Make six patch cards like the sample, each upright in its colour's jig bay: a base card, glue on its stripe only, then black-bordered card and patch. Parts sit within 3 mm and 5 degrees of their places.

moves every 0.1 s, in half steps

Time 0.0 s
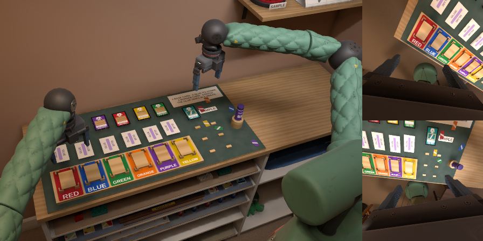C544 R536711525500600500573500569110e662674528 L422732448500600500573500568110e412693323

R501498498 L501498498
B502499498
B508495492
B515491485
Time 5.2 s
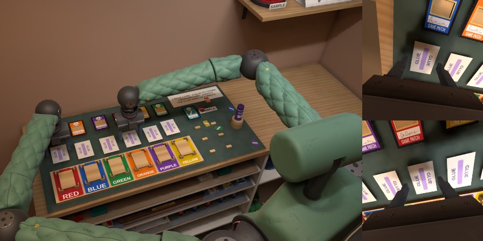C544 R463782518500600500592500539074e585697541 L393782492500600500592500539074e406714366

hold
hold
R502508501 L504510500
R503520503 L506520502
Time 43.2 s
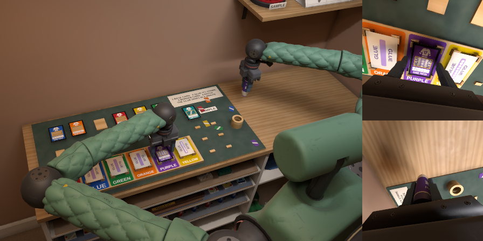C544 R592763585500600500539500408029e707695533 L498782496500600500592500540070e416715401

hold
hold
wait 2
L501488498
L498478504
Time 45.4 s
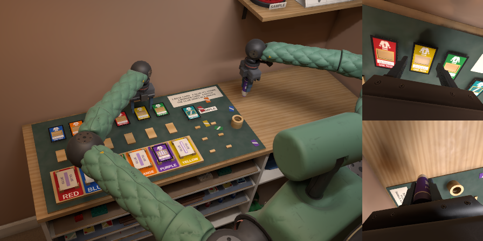C544 R592763585500600500539500408029e707694532 L471782559500600499592500539074e439715437

hold
hold
L500508496
L500518496
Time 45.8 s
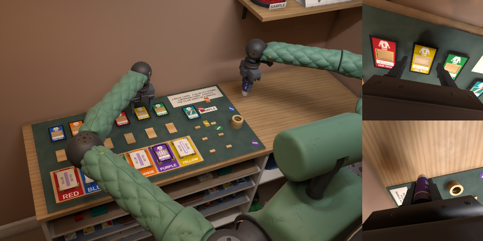C544 R592763585500600500539500408029e707694532 L471783559500600500592500539074e438716436

L500522496
L502514496
L502506496
hold
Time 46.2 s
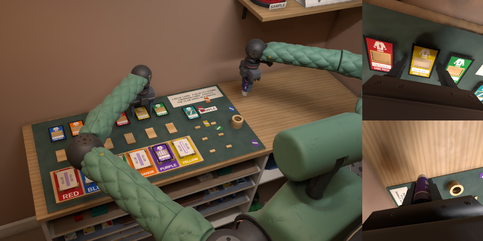C544 R592763585500600500539500408029e707694532 L472787559500600500592500539074e439718436

L499498497502500501488
hold
hold
hold
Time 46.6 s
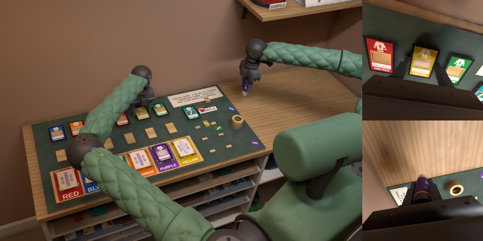C544 R592763585500600500539500408029e707694532 L471787559500600500592500539063e438718436

L499496497500500500497
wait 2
L502488496500500500496
L503476493500500500508
L515454480
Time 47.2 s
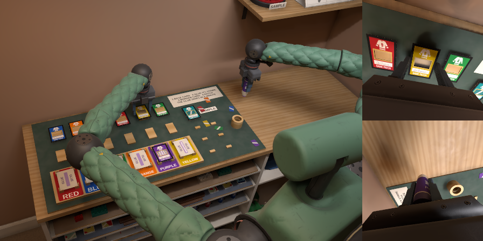C544 R592763585500600500539500408029e707694532 L472785559500600500592500539063e438717436

L531440463
L551454441
L567482424
L572496417
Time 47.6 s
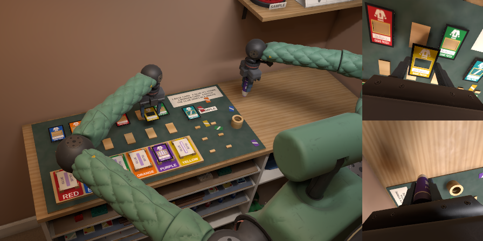C544 R592762585500600500539500408029e707694532 L482776547499600501592501539063e433712430

L574498418
L574498416
L577498415
L574498418
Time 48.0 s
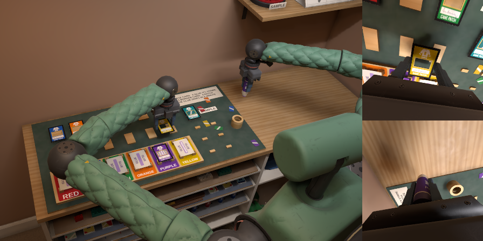C544 R592763585500600500539500408029e707694532 L500776527499600501592500539063e428713424

L574498416
L572498416
L571500419e500506500
L558512433e503512503
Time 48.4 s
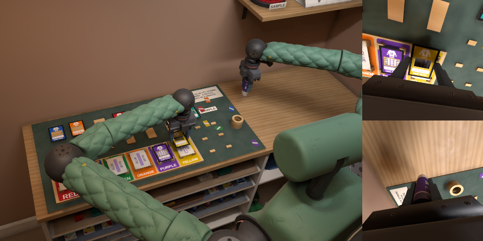C544 R592763585500600500539500408029e707694532 L516777510499600501592500539063e427713421

Re488502508 L541520454e507518509
L522516474
L506506492
hold
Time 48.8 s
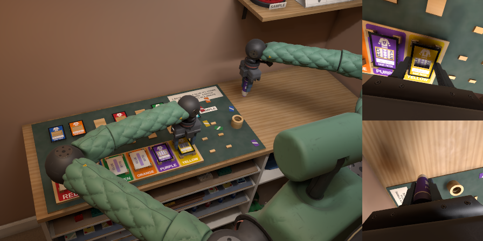C544 R592763585500600500539500408029e707694533 L520780506500600500592500539063e427715421

hold
L499500497
L499502497
L499504497
L499506497
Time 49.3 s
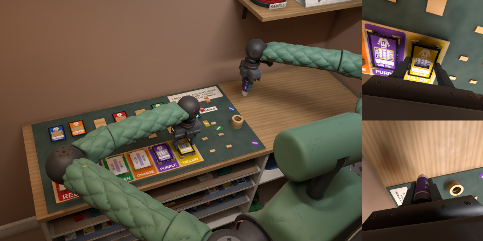C544 R592763585500600500539500408029e707694533 L520781506500600500592500539063e427715421

L501506498
L501502498500498500510
L501500498500498500507
hold
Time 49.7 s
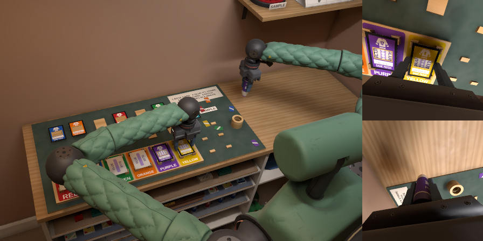C544 R592763585500600500539500408029e707694533 L520782506500600500592500540071e427716421

L499498497
L499496497
hold
hold
L499486497
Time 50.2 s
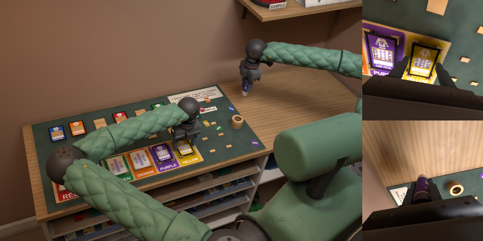C544 R592763585500600500539500408029e707694533 L520782506500600500592500540070e427716421

L503476497
L523472501500490500500
L545472506500478500478
L561480510500470500500
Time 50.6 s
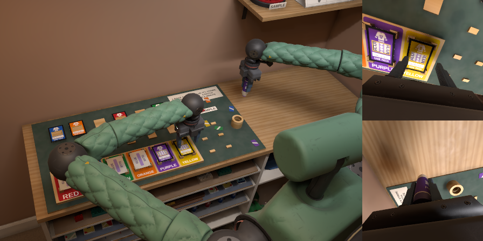C544 R592762585500600500539500408029e707694533 L525777507499600500588500547070e429714425

L567492511500466500500
L567498511500464500500
L567496511501464498500
L567496511503464499500
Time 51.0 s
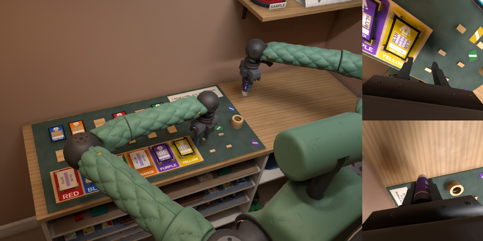C544 R592763585500600500539500408029e707694533 L539776510500600500573500569048e438714436

L567498511502464501500
L567498511500464500500e552502552
L569496512500464500500e553508550
L567496511501464498500e550512545
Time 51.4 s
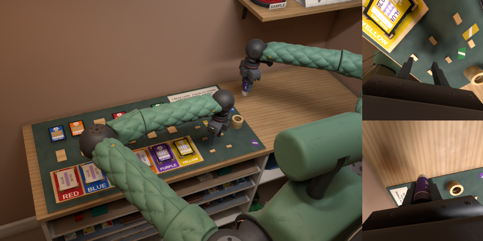C544 R592763585500600500539500408029e707694533 L554776513499600500551501586048e448715446

L568498509501464498500
L567496511500464500500
L569498512500464500500
L567496511503464499500
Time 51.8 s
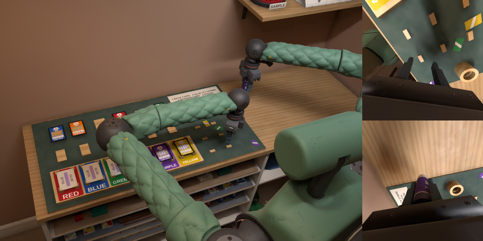C544 R592763585500600500539500408029e707693533 L569776516500600499526501597048e459716455

L567496511503464499500
L569496512500462500500
L567498511500464500500
L565498510501464498500
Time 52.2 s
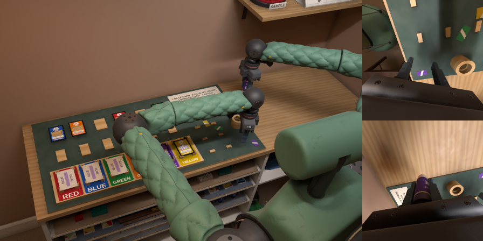C544 R592763585500600500539500408029e707693533 L584776519500600500498500600048e471717463

L565500510501464498500
L562512509502464501500
L553528507502464501500
L531536504500470500500
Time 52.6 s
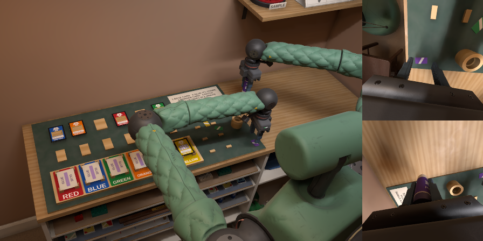C544 R592763585500600500539500408029e707693533 L596779521500600500474500597048e483719469

L513536501501476498500
L503518499
L499504497500496500500
hold
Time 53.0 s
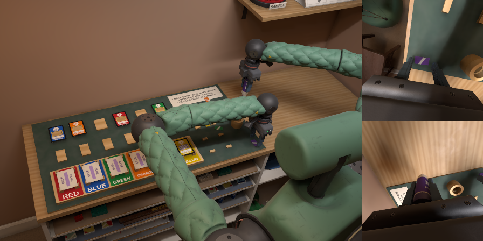C544 R592763585500600500539500408029e707693533 L599785522500600500460500592048e484723470

hold
L502502496502492501500
L502508496502484501500
L500508496500488500500
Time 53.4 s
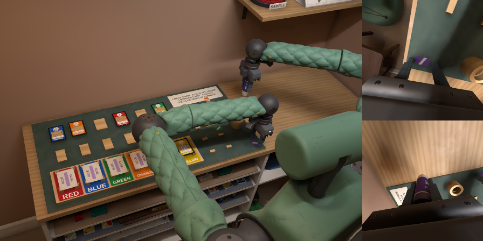C544 R592763585500600500539500408029e707693533 L599786522500600500455500589048e485724470

L499506497
L499506497
L501506498
hold
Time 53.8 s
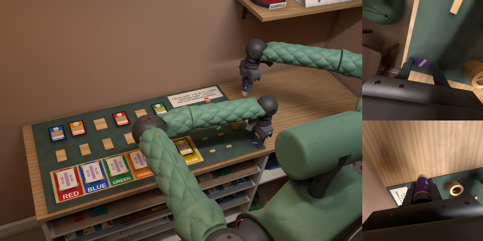C544 R592763585500600500539500408029e707693533 L599788522500600500453500588048e485725470

L501500498501500498488
hold
hold
hold
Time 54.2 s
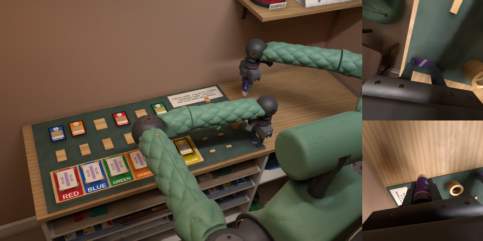C544 R592763585500600500539500408029e707693533 L599788522500600500453500588038e485725469

hold
hold
L501492498
L499478497500502500500
L490452493502512501500
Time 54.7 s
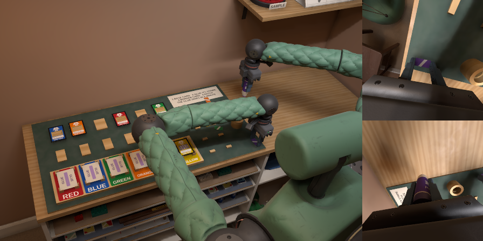C544 R592763585500600500539500408029e707693533 L599785522500600500455500589038e485724469

L474434489502522501500
L448446485500530500500
L424472479500536500500
L414490477500538500500
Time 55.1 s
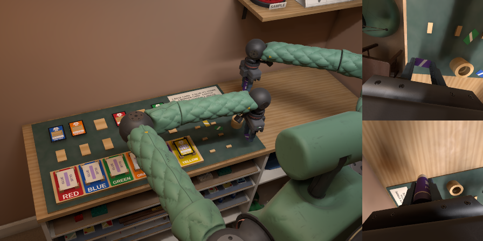C544 R592762585500600500539500408029e707693533 L586776519500600501478499597038e474717465

L414496477498538499500
L415498475498538499500
L413498474500538500500
L412498476499538502500
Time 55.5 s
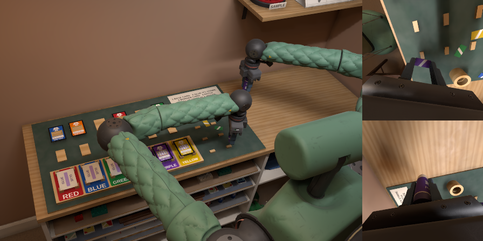C544 R592763585500600500539500408029e707693533 L568776514501600500506499600038e458716455

L412498476499538502500
L412496476500540500500
L414496477500538500500
L414498477500538500500
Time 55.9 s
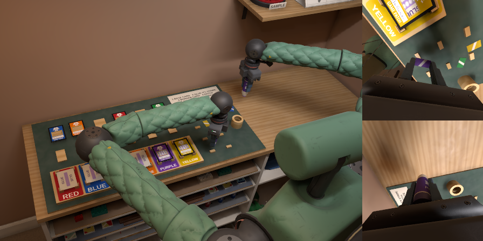C544 R592763585500600500539500408029e707693533 L548776509500600500535500594038e444715442

L412498476500538500500
L412496476499538502500
L414496477499538502500
L417498476500538500500
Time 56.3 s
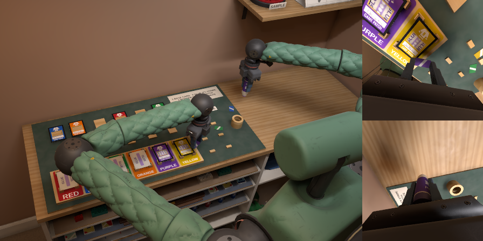C544 R592762585500600500539500408029e707693533 L532776505500600500557500582038e432714428

L412498476500538500500
L412498476500538500500
L414498477500538500500
L414498477500538500500
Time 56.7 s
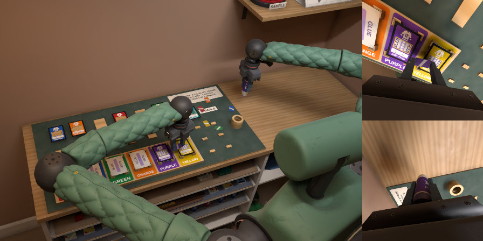C544 R592763585500600500539500408029e707693533 L511777500501600500581499559038e422714413

L417500476499538502500
L434512481499532502500
L455522488500526500500
L477520493500514500500
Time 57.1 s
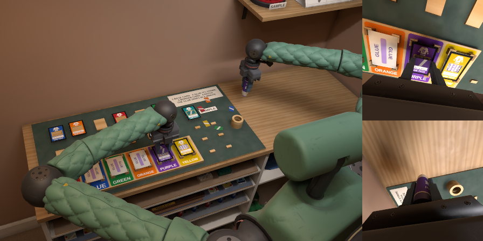C544 R592763585500600500539500408029e707694533 L498780497501600500592500540038e416715401

L493508497
L501502498
hold
hold
hold
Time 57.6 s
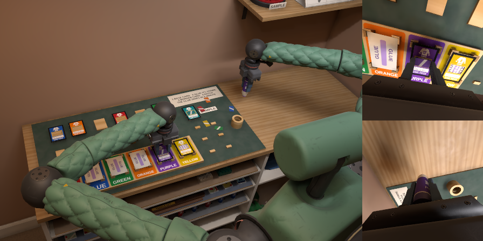C544 R592763585500600500539500408029e707694533 L498781497500600500592500539038e416715401

hold
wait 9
L500498496
L500500496
L500502496
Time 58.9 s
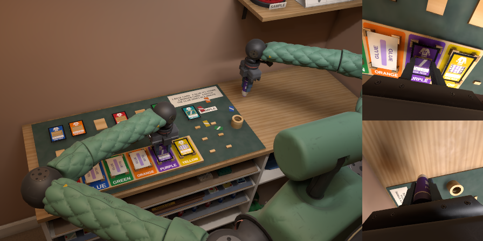C544 R592763585500600500539500408029e707694533 L498781496500600500592500539038e416715401

L499500497500500500506
hold
L499498497
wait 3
L501494498
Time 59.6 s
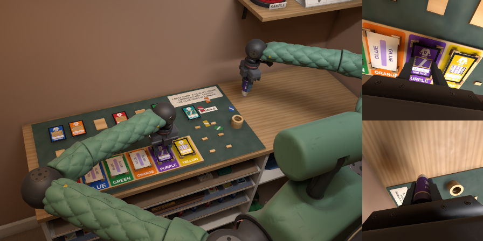C544 R592763585500600500539500408029e707694533 L498782496500600500592500539044e416716401

L501490498500500500486
hold
L499494497
hold
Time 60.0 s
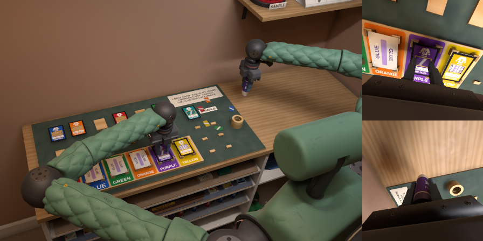C544 R592763585500600500539500408029e707694533 L498781496500600500592500539030e416715401

hold
L501500498
L501504498
L499506497
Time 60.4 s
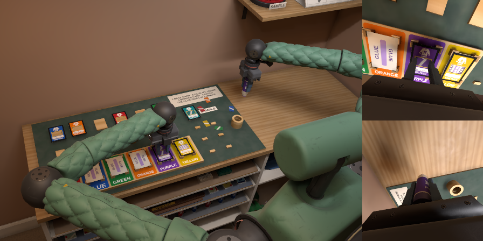C544 R592763585500600500539500408029e707694533 L498781496500600500592500539030e416716401

L499504497
hold
hold
L501490498
L503480499502498501500e504488510
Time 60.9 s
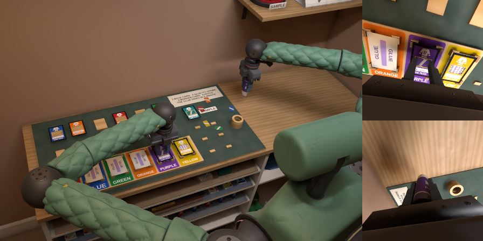C544 R592763585500600500539500408029e707694533 L498781497500600500592500540030e416716401

L514472513502490501500
L530470528500480500518
L538478538500470500500
L541490541500466500500
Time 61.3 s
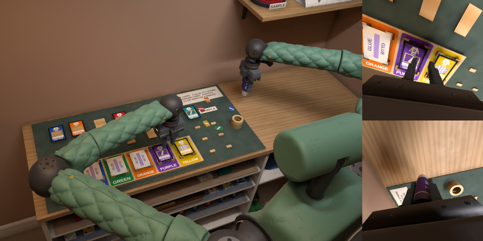C544 R592763585500600500539500408029e707694533 L503776502500600500585500552030e419713408

L540496543501464498500
L542498544501464498500
L543498542502462501500
L541496541502464501500
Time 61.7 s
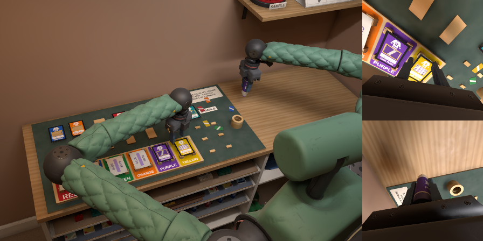C544 R592763585500600500539500408029e707694533 L513776513500600500565500576048e426714420

L543496542501464498500
L543498542501464498500
L543498542502464501500e542504555
L541496541502464501500e546502556
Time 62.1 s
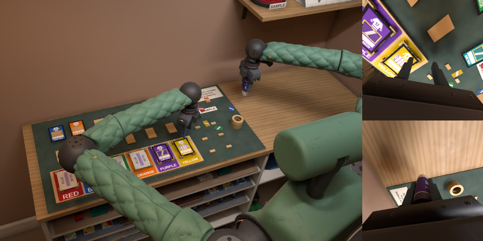C544 R592762585500600500539500408029e707694533 L523776523500600500542500591048e434714431

L541496541500464500500e547506554
L541498541500464500500e547512552
L541496541502464501500e548510551
L543496542503464499500e549510549
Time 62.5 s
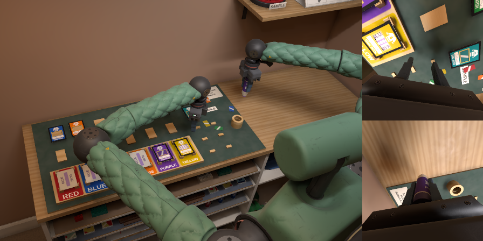C544 R592763585500600500539500408029e707694533 L532776533500600500516500599048e443715441

L543496542503464499500
L543496542500464500500
L543498542500464500500
L541500541502464501500
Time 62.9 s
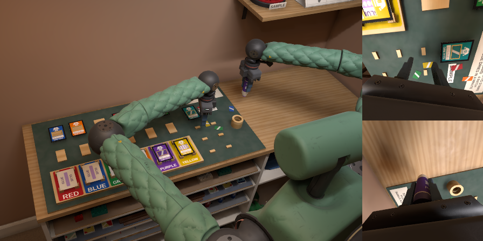C544 R592763585500600500539500408029e707693533 L541777543500600500489500599048e452715450

L536514537502462501500
L530528528501464498500
L517536516501470498500
L507534505502478501500
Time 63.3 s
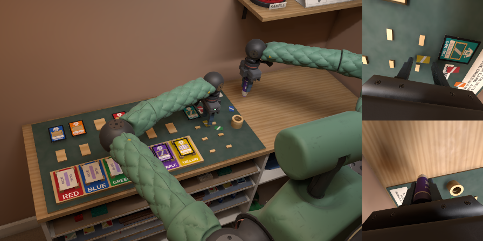C544 R592763585500600500539500408029e707693533 L547783548500600500464500593048e460719456

L502520501502486501500
hold
hold
hold
L499504497500496500500
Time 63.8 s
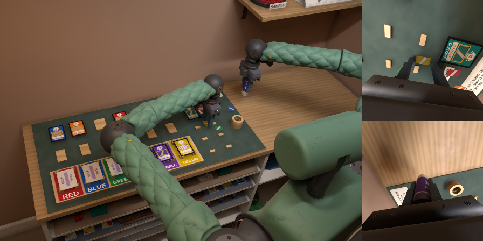C544 R592762585500600500539500408029e707693533 L547785549500600500461500592048e461720456

L496512498500492500500
L496512498500494500500
L499508497
L502504496
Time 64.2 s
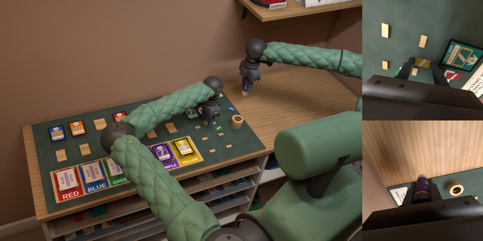C544 R592763585500600500539500408029e707693533 L547788549500600500457500590048e461722456

hold
L499500497500500500488
hold
hold
